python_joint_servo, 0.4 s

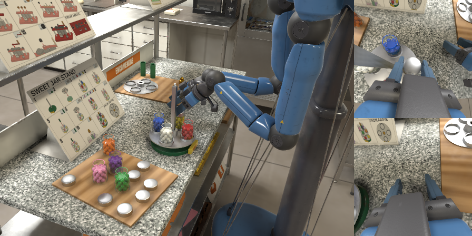R joints 0 -16 114 0 -48 0, 505 -216 915, 77 0 -64, 0 -100 0, 62. L joints -37 -7 122 -10 -76 14, 451 -18 980, 60 -25 -76, -38 -93 0, 47. Torso joints 745. Base. Camera 359 1175 1623, 7 -87 -50, -99 -11 4
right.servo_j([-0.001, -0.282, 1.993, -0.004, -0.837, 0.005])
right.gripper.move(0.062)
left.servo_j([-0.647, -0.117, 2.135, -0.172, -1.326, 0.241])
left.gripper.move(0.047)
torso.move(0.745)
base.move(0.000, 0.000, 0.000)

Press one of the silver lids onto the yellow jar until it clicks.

right.servo_j([-0.002, -0.278, 1.990, -0.005, -0.839, 0.006])
left.servo_j([-0.642, -0.118, 2.112, -0.170, -1.313, 0.241])
left.gripper.move(0.037)
